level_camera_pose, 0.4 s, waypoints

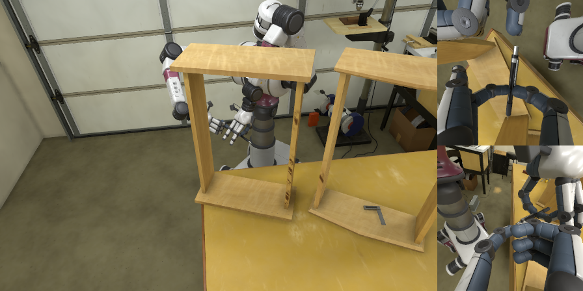R -28 899 1214, 89 45 -1, 12 -25 -96, 0, tips 0 0 145, 23 11 108, 0 11 108, -23 11 108. L 36 914 1150, -27 96 -12, 70 28 65, 2, tips 0 12 128, 23 -84 143, 0 -7 130, -23 -78 145. Camera 1137, -5 64 77, 100 7 0
R493725554589545499512475404000t500500500i500500500m500500500r500500500 L509729537473596488570528565002t500500500i500500500m500500500r500500500

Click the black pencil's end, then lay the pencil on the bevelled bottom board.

R495725553589545499512475404000m500501501 L509729537473596488570528565000t500490494i500494497m500516489
